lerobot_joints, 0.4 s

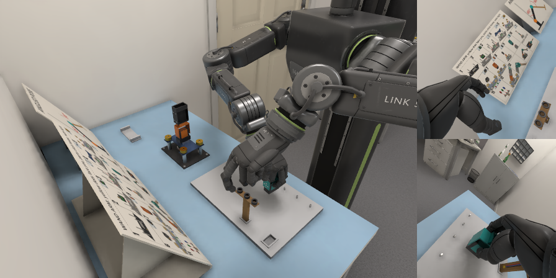R joints 75 -4 -92 88 86 -52 -19, 344 223 66, 0 0 -100, -29 96 1, 15, tips 13 25 104, 20 53 105, 6 53 105, -8 34 50, -18 33 45. L joints 131 82 -124 123 73 -65 44, 474 338 212, 0 0 -100, -100 0 0, 55, tips 12 -5 104, 20 -73 106, 6 -73 105, -8 -34 55, -18 -33 50. Torso joints 631. Base. Camera 634 656 557, -21 -79 -57, -96 29 -4
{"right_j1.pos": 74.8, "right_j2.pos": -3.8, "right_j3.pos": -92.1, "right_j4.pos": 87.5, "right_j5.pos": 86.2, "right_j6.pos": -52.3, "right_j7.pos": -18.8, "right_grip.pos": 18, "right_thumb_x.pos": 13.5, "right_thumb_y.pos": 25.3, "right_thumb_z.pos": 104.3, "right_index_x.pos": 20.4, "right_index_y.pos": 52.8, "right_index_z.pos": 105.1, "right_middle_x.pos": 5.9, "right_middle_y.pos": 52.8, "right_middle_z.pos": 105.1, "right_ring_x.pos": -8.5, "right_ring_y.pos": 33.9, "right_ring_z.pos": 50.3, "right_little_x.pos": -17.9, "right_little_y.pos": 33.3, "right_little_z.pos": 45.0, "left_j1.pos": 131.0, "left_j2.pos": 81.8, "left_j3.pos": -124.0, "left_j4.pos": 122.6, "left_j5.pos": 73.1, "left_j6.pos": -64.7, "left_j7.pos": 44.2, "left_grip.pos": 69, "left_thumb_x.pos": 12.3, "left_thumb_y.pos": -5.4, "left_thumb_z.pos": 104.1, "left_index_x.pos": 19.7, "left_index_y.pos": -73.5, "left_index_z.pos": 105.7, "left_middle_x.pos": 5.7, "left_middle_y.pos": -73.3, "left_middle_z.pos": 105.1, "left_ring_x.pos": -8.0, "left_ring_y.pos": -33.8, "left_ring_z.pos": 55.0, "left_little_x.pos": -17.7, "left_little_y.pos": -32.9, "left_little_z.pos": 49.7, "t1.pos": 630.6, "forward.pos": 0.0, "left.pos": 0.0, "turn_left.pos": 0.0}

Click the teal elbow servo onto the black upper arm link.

{"right_j1.pos": 80.2, "right_j2.pos": 0.9, "right_j3.pos": -91.2, "right_j4.pos": 98.3, "right_j5.pos": 73.4, "right_j6.pos": -53.3, "right_j7.pos": 11.2, "right_grip.pos": 0, "right_thumb_x.pos": 14.8, "right_thumb_y.pos": 43.4, "right_thumb_z.pos": 97.6, "right_index_x.pos": 19.0, "right_index_y.pos": 44.0, "right_index_z.pos": 102.2, "right_middle_x.pos": 5.2, "right_middle_y.pos": 44.2, "right_middle_z.pos": 101.4, "right_ring_x.pos": -8.4, "right_ring_y.pos": 34.9, "right_ring_z.pos": 47.2, "right_little_x.pos": -17.8, "right_little_y.pos": 34.1, "right_little_z.pos": 43.5, "left_j1.pos": 131.0, "left_j2.pos": 81.8, "left_j3.pos": -124.0, "left_j4.pos": 122.6, "left_j5.pos": 73.1, "left_j6.pos": -64.7, "left_j7.pos": 44.2, "left_grip.pos": 69, "left_thumb_x.pos": 12.3, "left_thumb_y.pos": -5.4, "left_thumb_z.pos": 104.1, "left_index_x.pos": 19.6, "left_index_y.pos": -73.7, "left_index_z.pos": 105.8, "left_middle_x.pos": 5.6, "left_middle_y.pos": -74.0, "left_middle_z.pos": 104.8, "left_ring_x.pos": -8.1, "left_ring_y.pos": -33.8, "left_ring_z.pos": 55.1, "left_little_x.pos": -17.5, "left_little_y.pos": -32.9, "left_little_z.pos": 49.8, "t1.pos": 630.6, "forward.pos": 0.0, "left.pos": 0.0, "turn_left.pos": 0.0}
